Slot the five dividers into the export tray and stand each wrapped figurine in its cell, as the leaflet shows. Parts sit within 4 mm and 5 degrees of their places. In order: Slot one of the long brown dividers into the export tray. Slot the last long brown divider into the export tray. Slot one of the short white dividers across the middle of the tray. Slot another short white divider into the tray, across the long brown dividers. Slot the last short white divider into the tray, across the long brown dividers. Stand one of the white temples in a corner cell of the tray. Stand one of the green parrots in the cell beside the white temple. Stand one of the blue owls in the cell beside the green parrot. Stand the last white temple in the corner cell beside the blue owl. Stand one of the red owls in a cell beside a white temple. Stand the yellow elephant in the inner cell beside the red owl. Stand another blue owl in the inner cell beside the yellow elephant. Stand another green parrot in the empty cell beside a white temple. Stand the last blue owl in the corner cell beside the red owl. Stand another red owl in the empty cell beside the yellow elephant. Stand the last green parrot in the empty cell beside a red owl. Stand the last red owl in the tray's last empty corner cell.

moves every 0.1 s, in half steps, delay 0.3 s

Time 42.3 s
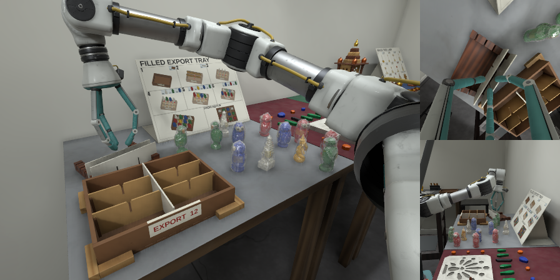C525 R444563381512599491577485438027t500480699i517510699m483510699e526506401

R501498497
hold
R501506497
R502520496
R502532496
R502534496
R502526496e498512504
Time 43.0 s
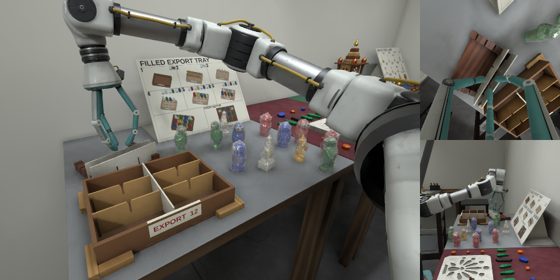C525 R444564381511599491577485438027t500480699i517510699m483510699e526506402

R501514497
hold
hold
hold
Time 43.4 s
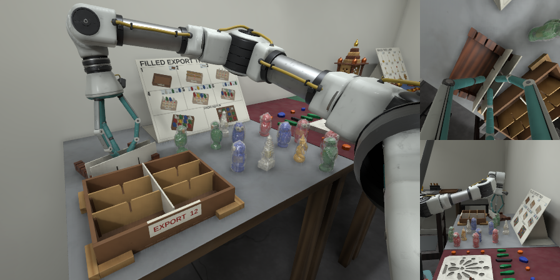C525 R444569381511599491577485438027t500480699i517510699m483510699e527509403

hold
Rt500503501i496497500m504498500
Rt500509498
Rt500510497i497498500
Rt500510497
Rt500507498
